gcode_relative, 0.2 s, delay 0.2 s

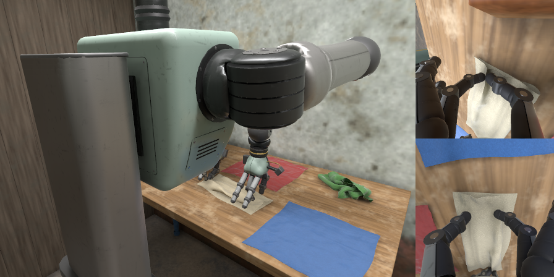R 419 -29 42, -1 0 -100, -100 3 1, 38, tips 0 -33 145, 23 103 129, 0 23 147, -23 103 129. L 423 202 29, -50 0 -87, 87 2 -50, 0, tips 0 10 143, 23 -77 145, 0 -6 144, -23 -77 145. Base. Camera -287 -435 520, 71 63 -32, 66 -75 -2

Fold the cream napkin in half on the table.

T1 G91 G1 X-6.1 Y0.1 Z0.1 A0.0 B0.0 C-0.9 S14.2
T1 M100 (thumb) 0.0 3.5 -1.0
T1 M100 (index) 0.0 -1.7 1.8
T1 M100 (middle) 0.0 -6.1 -2.0
